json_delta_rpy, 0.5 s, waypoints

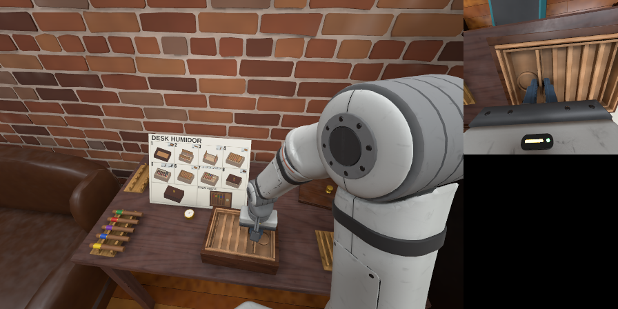R 356 196 75, 0 0 -100, -14 99 0, 14. Base. Camera 5 175 707, 74 22 -64, 29 -96 0

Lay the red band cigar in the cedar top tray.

{"arm": {"position": {"x": -1.7, "y": 9.3, "z": 35.2}, "rotation": {"roll": 0.0, "pitch": 0.0, "yaw": -1.8}}, "base": {"forward": -0.1, "left": 0.0, "turn_left": 0.0}}
